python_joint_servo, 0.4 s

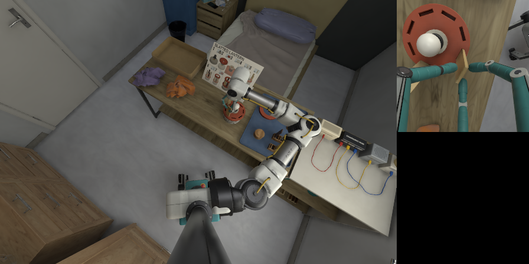R joints 93 56 -83 114 92 -98 -61, 552 -264 979, 0 -2 -100, -50 87 -2, 21, tips 0 -17 199, 15 9 199, -15 9 200. Torso joints 335. Base. Camera 75 -14 1834, 36 -3 -93, -10 -100 0
arm.servo_j([1.620, 0.970, -1.440, 1.985, 1.606, -1.707, -1.073])
arm.gripper.move(0.021)
arm.move_thumb(0.000, -0.017, 0.199)
arm.move_index(0.015, 0.009, 0.199)
arm.move_middle(-0.015, 0.009, 0.200)
torso.move(0.335)
base.move(0.000, 0.000, 0.000)

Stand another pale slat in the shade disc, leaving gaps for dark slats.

arm.servo_j([1.693, 1.012, -1.383, 2.024, 1.648, -1.779, -1.029])
arm.gripper.move(0.024)
arm.move_thumb(0.000, -0.018, 0.199)
arm.move_index(0.016, 0.009, 0.199)
arm.move_middle(-0.016, 0.010, 0.200)
